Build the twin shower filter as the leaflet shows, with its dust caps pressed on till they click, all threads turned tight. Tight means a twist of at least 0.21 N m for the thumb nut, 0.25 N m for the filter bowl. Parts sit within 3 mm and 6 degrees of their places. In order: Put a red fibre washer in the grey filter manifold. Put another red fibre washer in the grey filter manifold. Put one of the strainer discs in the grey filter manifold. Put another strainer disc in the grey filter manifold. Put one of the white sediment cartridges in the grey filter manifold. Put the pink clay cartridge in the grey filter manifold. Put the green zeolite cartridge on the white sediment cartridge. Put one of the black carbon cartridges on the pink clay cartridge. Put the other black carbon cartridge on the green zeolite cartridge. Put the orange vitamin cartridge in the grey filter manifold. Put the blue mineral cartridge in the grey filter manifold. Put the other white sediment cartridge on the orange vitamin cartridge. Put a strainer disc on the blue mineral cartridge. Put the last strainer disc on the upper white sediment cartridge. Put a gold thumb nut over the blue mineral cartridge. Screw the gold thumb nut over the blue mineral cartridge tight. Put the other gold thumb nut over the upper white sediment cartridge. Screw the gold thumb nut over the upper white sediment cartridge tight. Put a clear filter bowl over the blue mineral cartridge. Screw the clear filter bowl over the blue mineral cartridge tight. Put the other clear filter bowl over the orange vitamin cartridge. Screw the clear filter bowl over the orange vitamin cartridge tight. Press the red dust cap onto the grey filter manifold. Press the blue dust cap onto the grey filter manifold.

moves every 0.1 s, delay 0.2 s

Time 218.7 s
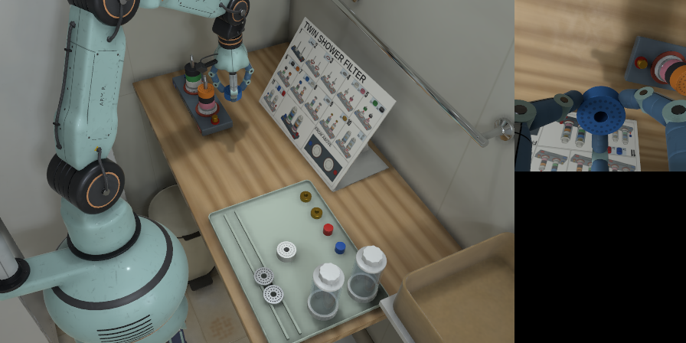C548 R481727532500600499489501599042t500472646i525514646m474515646e431626473

R473494544501506500500
R474496545501506501500
R474500545501505501500
R474504545501505500500
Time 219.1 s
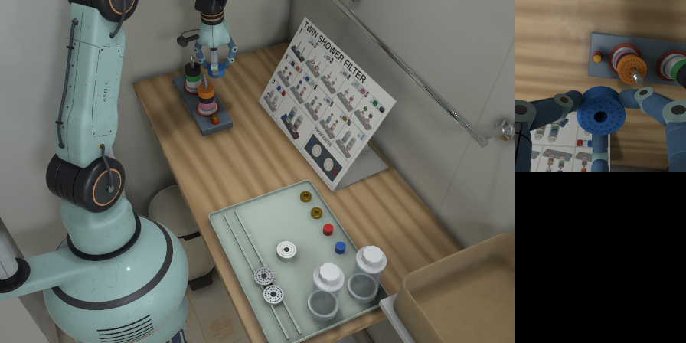C548 R471724549500600499498501600042t500472646i525514646m474515646e429628479

R473507545500505500500
R474509543501504501500
R477511539501503501500
R482511532501502500500
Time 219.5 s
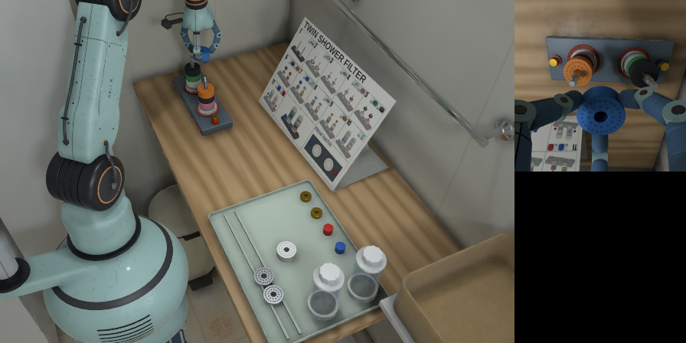C548 R459726568500600499505501600042t500472646i525514646m474515646e428636490

R487510523501501500500
R492508514
R496505506
hold
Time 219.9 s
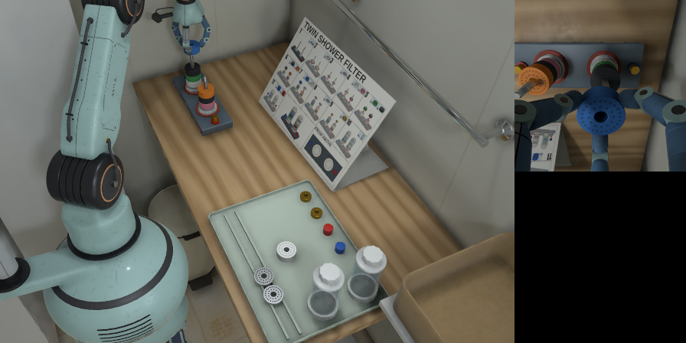C548 R451731581499600499508501600042t500472646i525514646m474515646e427645501

R500500500
Ri484493494m516492494
R501501500
R500505499
R500510498
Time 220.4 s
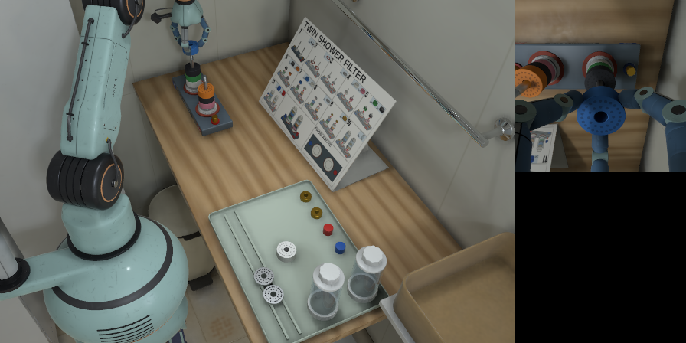C548 R451731582499600500508500600042t500472646i525515646m474515646e427646501

R500512499
R500513500
R500519500
R500524500
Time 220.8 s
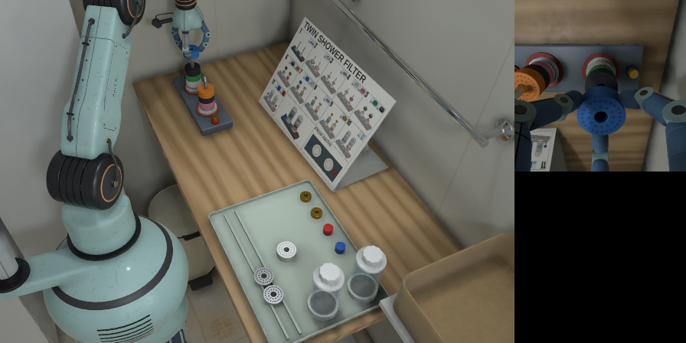C548 R451735581499600500508500600042t500472646i525515646m474515646e427646502

R499521500
R499515500
R500506500
R500502500
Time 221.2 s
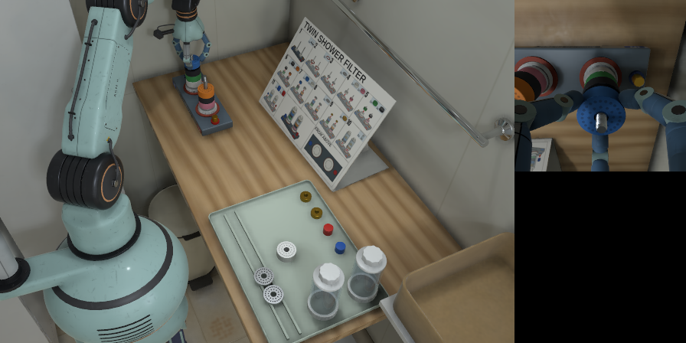C548 R451745581499600500508500600042t500472646i525515646m474515646e428649504

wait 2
Rt500509497i487495495m513494495
Rt500503499i496498499m504498499
Rt500499500i501500500m499500500
Rt500497500i503501500m497501500
Rt500495500i504502500m496502500
